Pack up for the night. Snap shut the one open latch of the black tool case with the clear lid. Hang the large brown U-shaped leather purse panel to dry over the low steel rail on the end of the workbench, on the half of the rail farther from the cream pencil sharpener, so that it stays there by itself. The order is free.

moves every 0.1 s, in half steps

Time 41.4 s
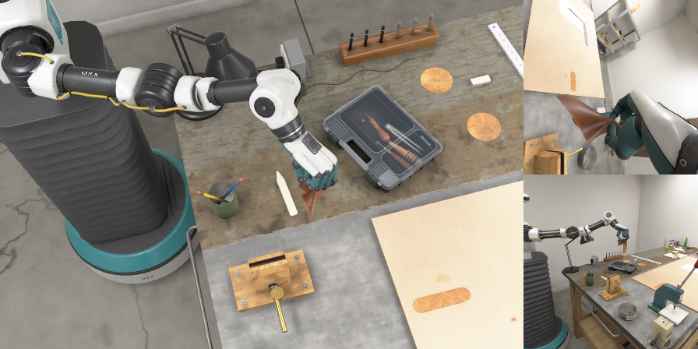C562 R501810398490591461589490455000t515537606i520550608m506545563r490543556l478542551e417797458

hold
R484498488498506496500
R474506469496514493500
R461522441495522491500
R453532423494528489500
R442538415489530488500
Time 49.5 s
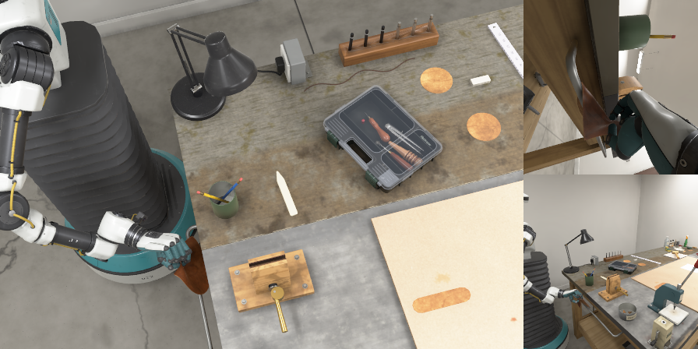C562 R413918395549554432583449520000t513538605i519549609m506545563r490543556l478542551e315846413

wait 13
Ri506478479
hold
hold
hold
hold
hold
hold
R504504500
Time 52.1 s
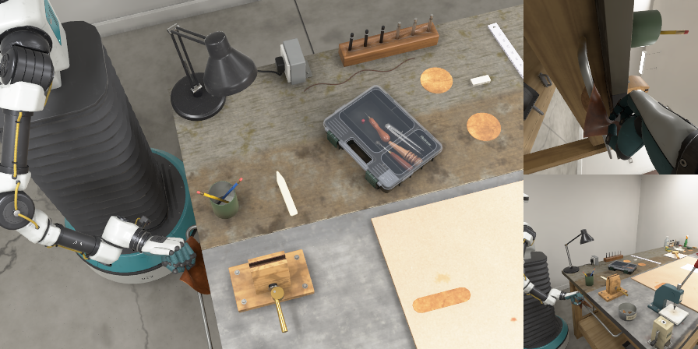C562 R416923394549555433584450520000t514538605i519549609m506545563r490543556l478542551e317849415

R509508500
R507504501
hold
hold
R501498502
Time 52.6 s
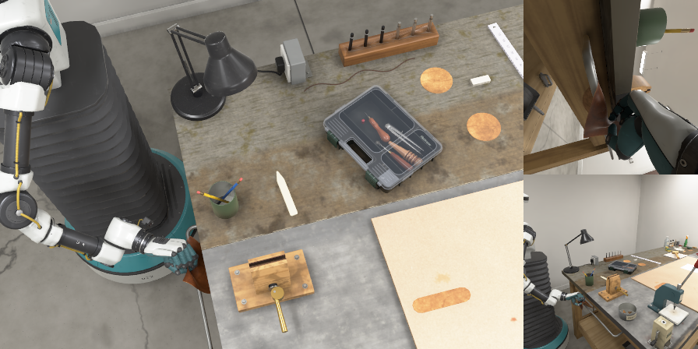C562 R417924394549556433584450520000t514538605i519549609m506545563r490543556l478542551e318851416

hold
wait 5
R502498504
R505500504
hold
R504498503
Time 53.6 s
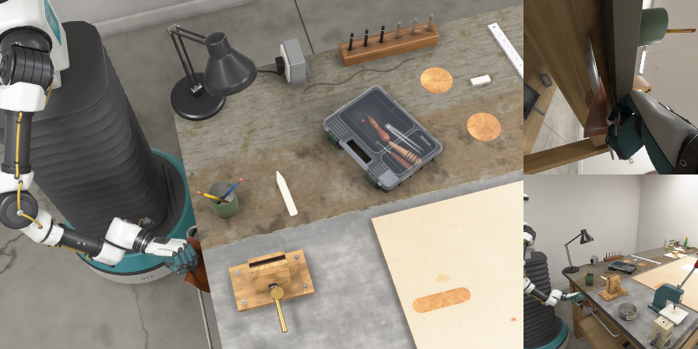C562 R417924394549556433584450520000t514538605i519549609m506545563r490543556l478542551e318852416

hold
hold
R502498504
hold
hold
hold
hold
hold
R503498501
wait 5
R502498504
hold
hold
hold
hold
R501498502t507522486i505479481
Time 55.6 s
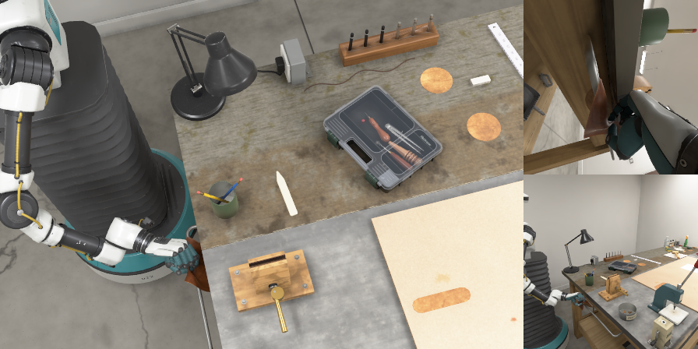C562 R417925394549556433584450520000t514538605i519549609m506545563r490543556l478542551e318852416

R498500501t506515491i503488488m500500502r500499502l500499501
R496502502t504503498i500502496m500499504r500498506l501498506
R494504501t504495501i499511499m500499510r500498509l501498505
R494504501t504494502i498511500l501499506
R494504501t503493502i498510501r500500504
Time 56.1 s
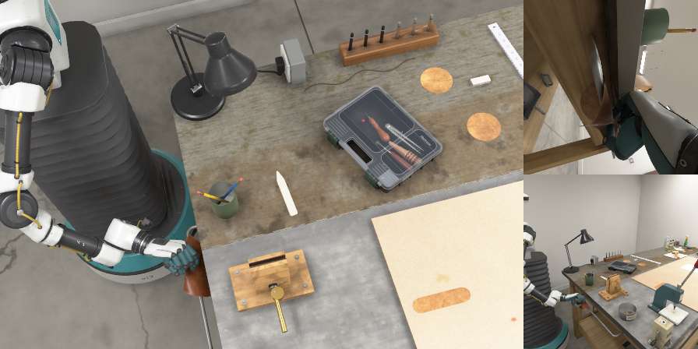C562 R416926394549556433584450520003t517533606i518560607m506544573r490540565l479539558e318853417

R496502500t501498501i499506501m500500502r500500502l500500502
R498500501l500500502
Rt500502499i500500499l500500501
R499498503t500505497i501494497m500500499r500500498l500500499
Rt501509496i502490496m500500497r500500497l501500497
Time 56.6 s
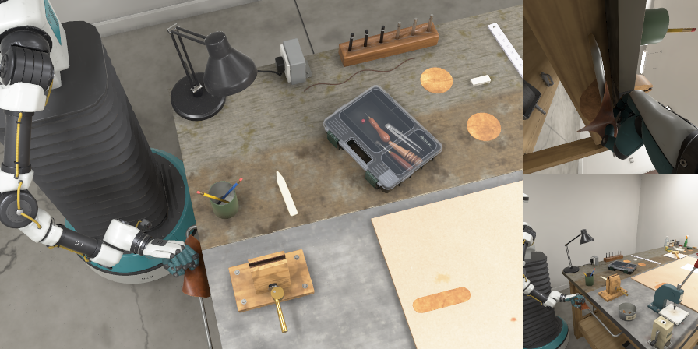C562 R415927394549556433584450520002t518535605i518561606m506543573r490540565l479539559e318853417

Rt501511495i502487495
Ri502492497m500500497r500500497l501501497
Rt500503499i501497499m500500497r500500497
Rt500501500i500499500m500500497r500500497l500500498
Rt499500501i499499501m500500497r500500497l500500498
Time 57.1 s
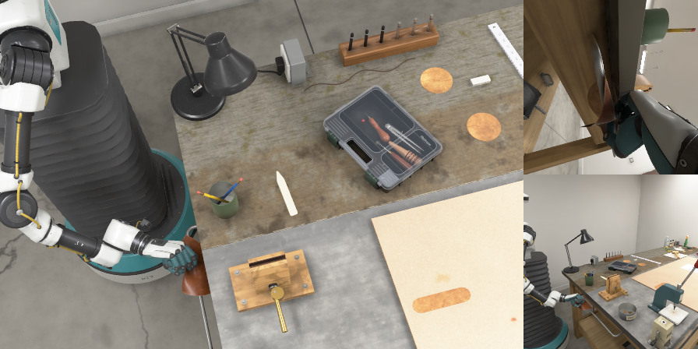C562 R415927394549556433584450520000t519540603i520556605m507543568r491540561l479540555e318853417

R504498503t499499501i499500501m500500497l500500498
Ri500500501r499501498l500501498
Rt500499501m500501499r499502500l500501500
Ri500500501m500500502l500500501
Rm500500503r500500502l500499502
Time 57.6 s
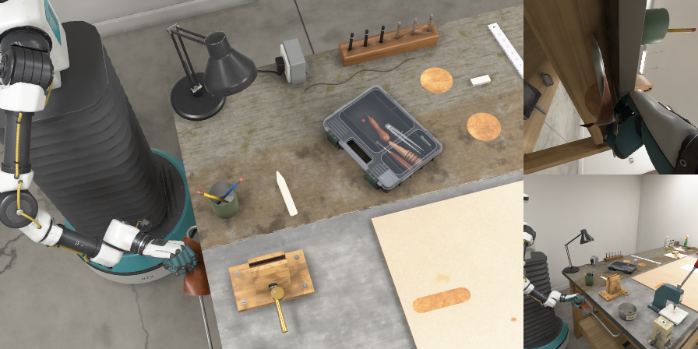C562 R415927394549556433584450520000t518538605i519556606m507544566r490541559l478541553e318853417

Ri500501501m500500504r500500503l500499503
Rr500499503
Rm500500503l501500502
Rt500500501r500500502
R504498503l501500501
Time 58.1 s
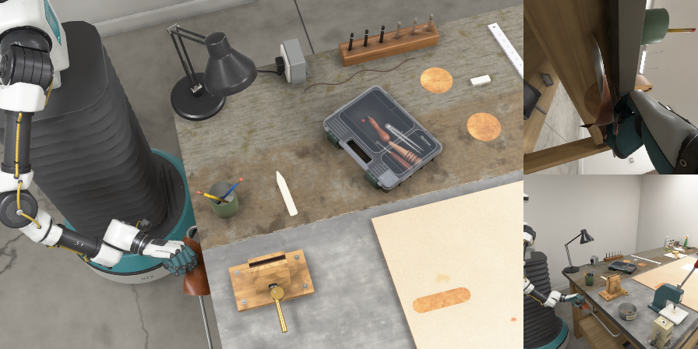C562 R415927394549556433584450520000t518538606i519556607m507544571r490541563l479540557e318853417

R505496502m500500501l500500501
R506494503r500500501
R506494503m500500501
R506494503l500499501
R506494503
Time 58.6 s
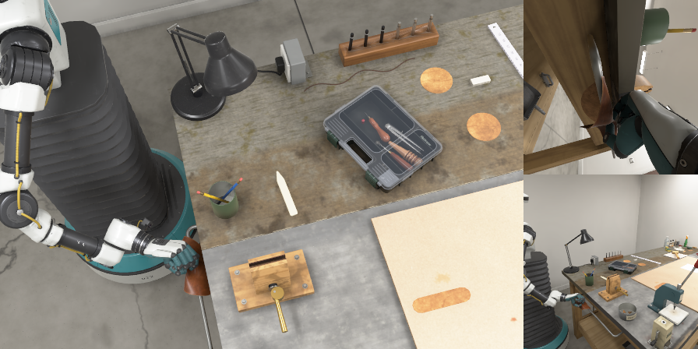C562 R416926394549556433584450520000t518538607i519556607m507543572r490541564l478539558e318853417

hold
hold
hold
hold
hold
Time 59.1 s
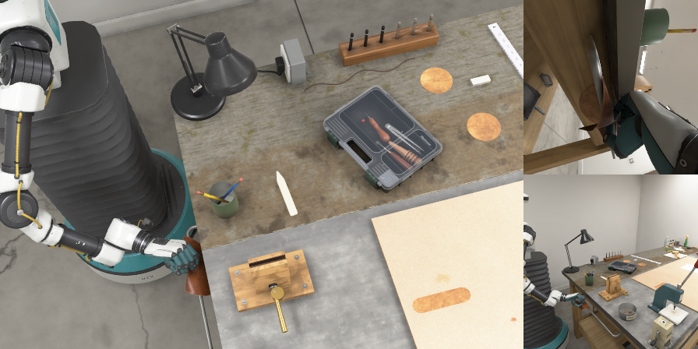C562 R416926394549556433584450520000t518538607i519557607m507544572r490541564l478539558e318853417

hold
hold
hold
hold
hold
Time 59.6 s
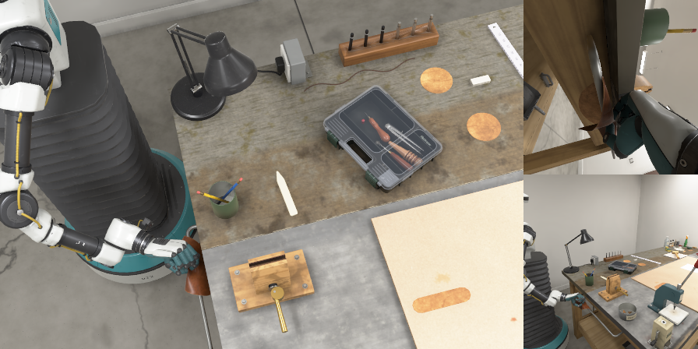C562 R416926394549556433584450520000t518538607i519557607m507544572r490541564l478539558e318853417

hold
hold
Rt497495506
Rt491487512
Rt491487511
Rt492484508
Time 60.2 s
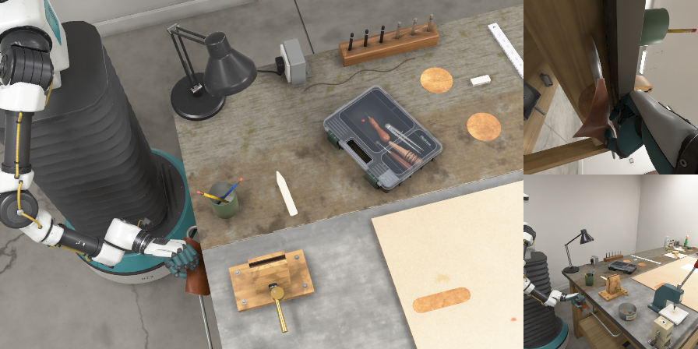C562 R416926394549556433584450520009t511526617i519557607m507544572r490541564l478539558e318853417

Rt494481506
Rt495480504m500500501r500500501
Rt497484502
Rt498489500
Rt499494500
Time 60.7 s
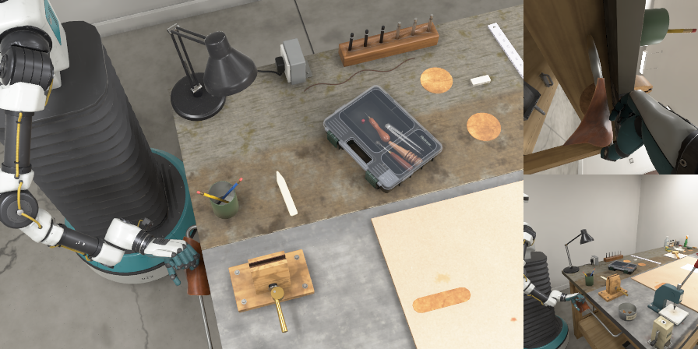C562 R416926394549556433584450520035t503500624i519557607m507543573r490541565l478539558e318853417

hold
hold
hold
hold
hold
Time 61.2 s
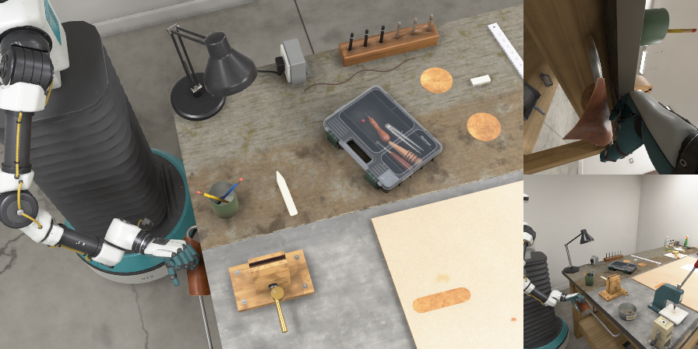C562 R416926394549556433584450520038t503497624i519557607m507543573r490541565l478539558e318853417

hold
hold
hold
hold
hold
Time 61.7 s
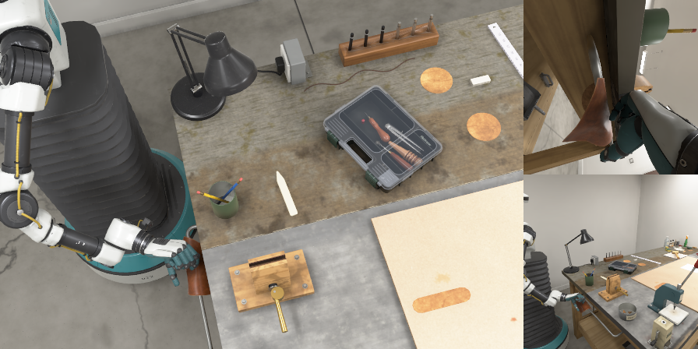C562 R416926394549556433584450520038t503497624i519557607m507543573r490541565l478539558e318853417

hold
hold
hold
hold
hold
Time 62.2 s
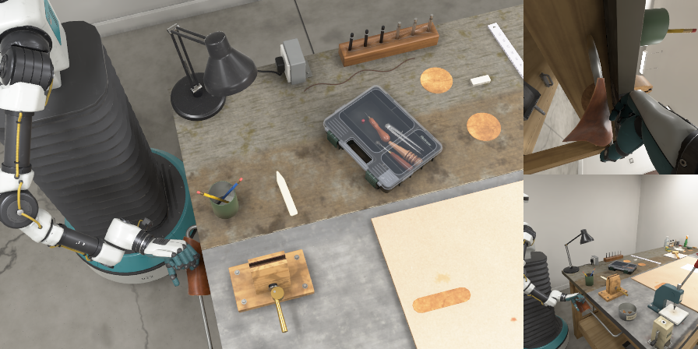C562 R416926394549556433584450520038t503497624i519557607m507543573r490541565l478539558e318853417

hold
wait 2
R504496503
hold
R506496503
hold
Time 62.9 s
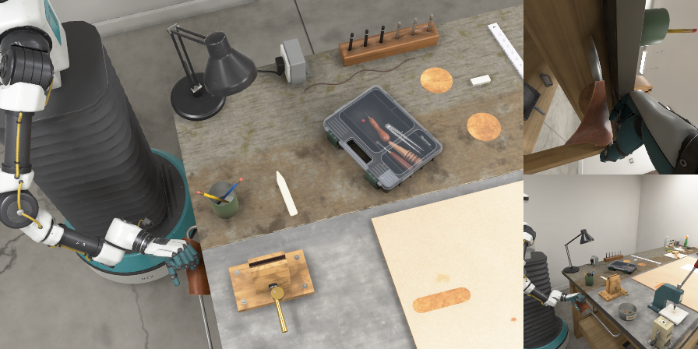C562 R417926394549556433584450520038t503497624i519557607m507543573r490541565l478539558e318853417

hold
hold
hold
hold
hold
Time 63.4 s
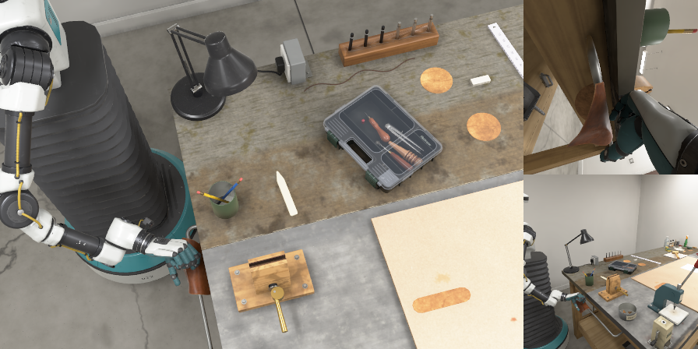C562 R417925394549556433584450520038t503497624i519557607m507543573r490541565l478539558e318853417

hold
hold
hold
hold
hold
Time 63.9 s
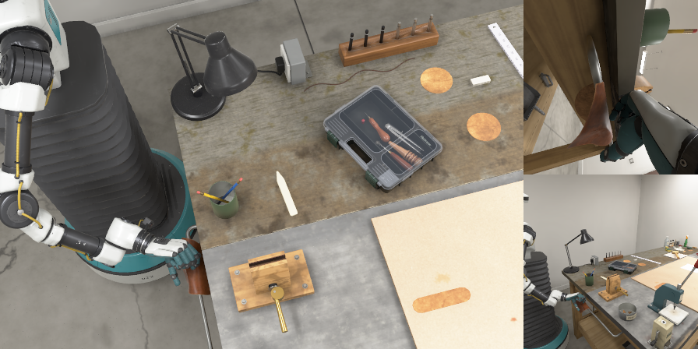C562 R417925394549556433584450520038t503497624i519557607m507543573r490541565l478539558e318853417

hold
hold
R503498501
R503498496
R503498494
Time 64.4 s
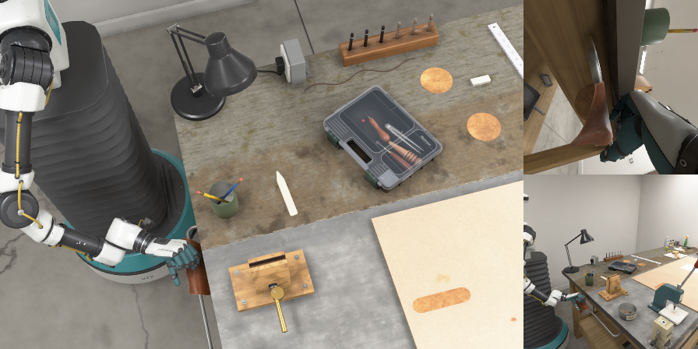C562 R417925394549556433584450520038t503497624i519557607m507543573r490541565l478539558e318853417

R504498491
R506498490
R505498488
R503498489
R503498489
